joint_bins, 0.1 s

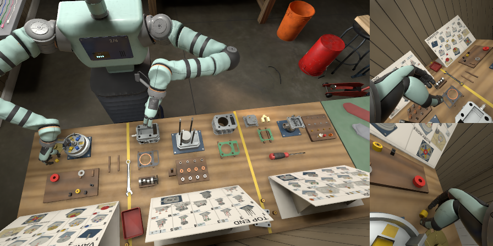R joints 83 67 -118 115 57 -79 159, 438 -340 28, 0 -1 -100, 72 -70 0, 15, tips 13 20 105, 13 58 106, 5 36 62. L joints 65 72 -45 137 92 -87 102, 407 135 279, -5 -26 -97, -98 17 0, 30, tips 13 -18 105, 18 -61 105, 4 -60 105. Torso joints 279. Base. Camera 775 202 965, -43 10 -89, 14 99 5

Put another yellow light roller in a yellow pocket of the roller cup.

127 127 128 126 127 129 128 48 128 128 128 128 128 128 128 128 128 128 128 128 128 128 128 128 94 128 128 128 128 128 128 128 128 128 128 128 128 128
